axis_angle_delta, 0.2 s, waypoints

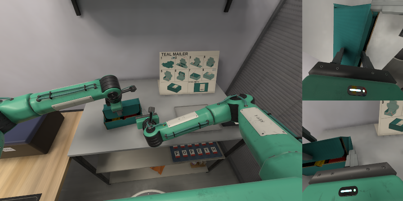R 571 -9 85, 93 16 -33, 17 -99 -1, 0. L 575 124 121, 28 4 -96, -94 -17 -28, 55. Base. Head -6 46. Camera 133 -8 624, 69 -7 -72, -10 -100 0

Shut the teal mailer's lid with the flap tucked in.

right position: 0.0 -0.1 -0.7; rotation: -0.45 0.89 0.01 1.2; gripper: 0.0
left position: -0.4 0.0 -1.0; rotation: 0.02 -1.00 -0.05 1.7; gripper: 5.4
base: 0.0 0.0 0.0
head: 0.1 0.0
